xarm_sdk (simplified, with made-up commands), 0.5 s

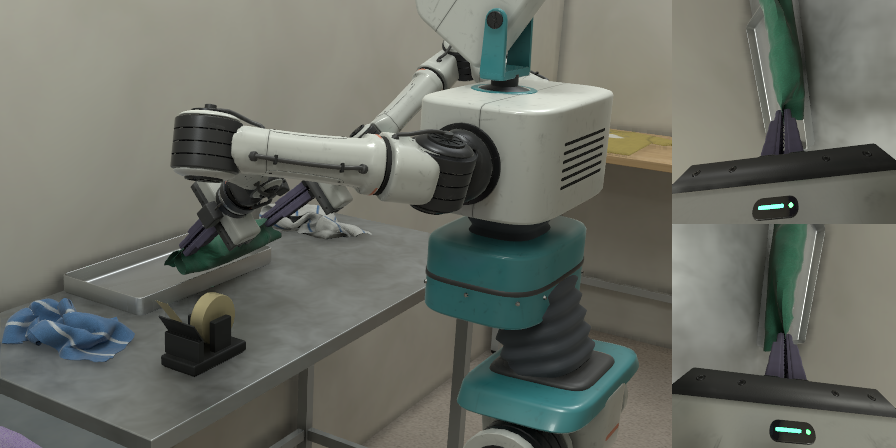R 572 -66 930, 74 18 -65, 66 1 75, 3. L 571 166 929, 74 -17 -66, -67 0 -75, 3. Base. Camera -536 1354 1446, 53 -80 -28, -82 -57 3
right.set_servo_cartesian([572.0, -65.9, 929.5, 130.9, -6.4, 98.2])
right.set_gripper_position(17)
left.set_servo_cartesian([571.1, 166.2, 928.7, -131.3, -6.5, -97.1])
left.set_gripper_position(23)
base.move(0.0, 0.0, 0.0)

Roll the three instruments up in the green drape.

right.set_servo_cartesian([613.8, -65.4, 913.3, 128.7, -6.5, 98.4])
right.set_gripper_position(0)
left.set_servo_cartesian([612.8, 167.1, 911.8, -128.9, -6.1, -97.4])
left.set_gripper_position(41)
base.move(0.1, -0.1, 0.0)
